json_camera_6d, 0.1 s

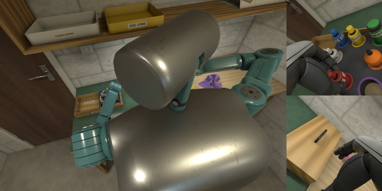R 236 -77 862, 6 66 75, -27 -71 65, 96, tips 15 -12 123, 21 106 124, 4 106 125. L -259 40 982, 4 64 77, 91 29 -29, 21, tips 15 -28 124, 21 -64 125, 4 -64 126. Base. Camera 1609, -6 -66 -75
{"right": {"position": [0.236, -0.077, 0.862], "rotation": [-0.962, 0.237, -0.137, -0.268, -0.710, 0.651], "gripper": 0.096, "thumb": [0.015, -0.012, 0.123], "index": [0.021, 0.106, 0.124], "middle": [0.004, 0.106, 0.125]}, "left": {"position": [-0.259, 0.040, 0.982], "rotation": [0.412, -0.709, 0.573, 0.910, 0.294, -0.291], "gripper": 0.021, "thumb": [0.015, -0.028, 0.124], "index": [0.021, -0.064, 0.125], "middle": [0.004, -0.064, 0.126]}, "base": [0.000, 0.000, 0.000]}

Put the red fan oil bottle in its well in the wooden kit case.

{"right": {"position": [0.236, -0.077, 0.862], "rotation": [-0.962, 0.237, -0.137, -0.268, -0.710, 0.651], "gripper": 0.096, "thumb": [0.015, -0.012, 0.123], "index": [0.021, 0.106, 0.124], "middle": [0.004, 0.106, 0.125]}, "left": {"position": [-0.258, 0.044, 0.986], "rotation": [0.412, -0.709, 0.573, 0.910, 0.293, -0.292], "gripper": 0.006, "thumb": [0.016, -0.038, 0.122], "index": [0.020, -0.059, 0.124], "middle": [0.004, -0.059, 0.124]}, "base": [0.000, 0.000, 0.000]}
